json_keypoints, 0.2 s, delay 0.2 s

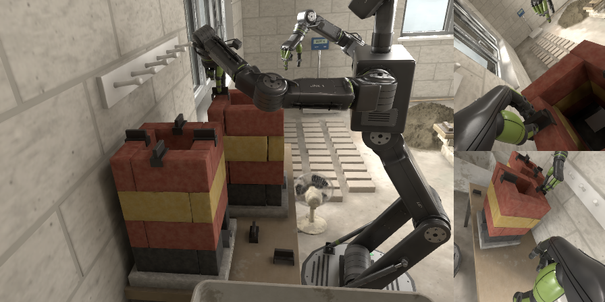R 355 -301 462, 0 0 -100, 58 81 0, 44, tips 15 6 125, 15 87 125, 6 44 74, -10 40 66, -21 39 59. L 567 110 472, 0 0 -100, -14 99 0, 7, tips 15 -36 125, 23 -58 126, 7 -58 126, -10 -43 56, -22 -42 51. Base. Camera 155 1264 813, 30 -85 -44, -95 -30 -7
{"right": {"points": [355.3, -300.9, 582.1, 336.6, -327.1, 462.1, 373.8, -274.9, 462.0], "thumb": [15.1, 6.2, 124.7], "index": [15.3, 86.7, 125.5], "middle": [6.2, 43.8, 74.4], "ring": [-9.9, 39.8, 66.0], "little": [-21.4, 38.8, 59.2]}, "left": {"points": [566.3, 110.1, 591.9, 564.8, 123.3, 471.8, 568.5, 96.4, 471.9], "thumb": [15.0, -36.2, 124.8], "index": [23.2, -58.4, 125.6], "middle": [6.7, -58.1, 126.0], "ring": [-9.9, -42.7, 55.6], "little": [-21.9, -41.7, 50.7]}, "base": [0.0, 0.0, 0.000]}

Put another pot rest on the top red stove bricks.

{"right": {"points": [355.1, -300.9, 582.1, 336.4, -327.3, 462.1, 373.8, -274.9, 462.0], "thumb": [15.3, 5.6, 124.8], "index": [15.2, 87.5, 125.5], "middle": [6.2, 43.8, 74.6], "ring": [-10.0, 40.0, 65.5], "little": [-21.2, 38.7, 59.1]}, "left": {"points": [566.0, 109.7, 581.9, 564.9, 119.6, 461.9, 567.6, 99.8, 461.9], "thumb": [15.9, -51.3, 119.8], "index": [22.0, -50.7, 123.1], "middle": [5.7, -50.0, 122.0], "ring": [-10.1, -42.1, 56.2], "little": [-21.6, -41.7, 50.8]}}
